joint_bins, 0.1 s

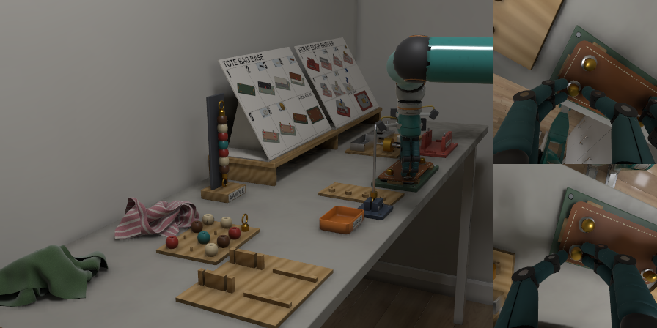R joints 74 62 -60 114 81 -89 -36, 432 -191 45, 0 1 -100, -22 98 1, 21, tips 0 -19 145, 12 18 147, -12 18 147. L joints 105 29 -88 96 -89 75 16, 413 -40 47, 0 0 -100, 29 -96 0, 21, tips 0 20 145, 12 -18 147, -12 -19 147. Torso joints 455. Base. Camera 273 1489 484, 34 -90 -27, -94 -35 -3

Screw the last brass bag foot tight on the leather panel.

132 130 123 128 130 132 89 36 128 129 127 128 126 128 128 126 128 129 128 128 128 128 128 168 37 128 127 128 128 129 128 128 131 128 128 128 128 128
